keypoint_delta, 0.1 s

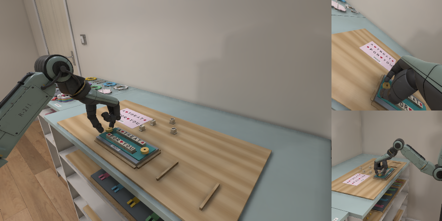R -225 306 566, 0 100 0, 65 -1 76, 10, tips 20 37 148, 21 81 151, 7 53 90, -13 48 79. Base. Camera 1220, 0 40 92, 100 1 0

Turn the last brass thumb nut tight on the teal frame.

R514501494503500502497501495t499499500i499496499m500500500r500500500 B500500500
